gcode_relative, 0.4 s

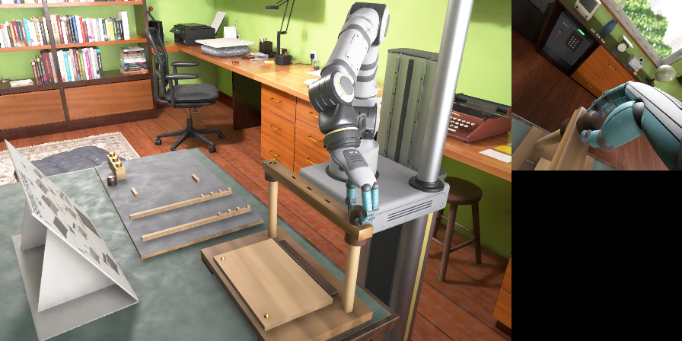R 363 347 245, -1 -1 -100, 20 98 -1, 21, tips 11 22 104, 21 56 105, 6 56 105. Base. Camera 828 815 620, -44 -79 -42, -87 49 0

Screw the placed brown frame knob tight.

G91 G1 X-0.2 Y1.1 Z-0.2 A0.2 B0.2 C-33.0 S6.5
M100 (thumb) 0.5 -1.0 0.0
M100 (middle) 0.0 0.5 -0.5
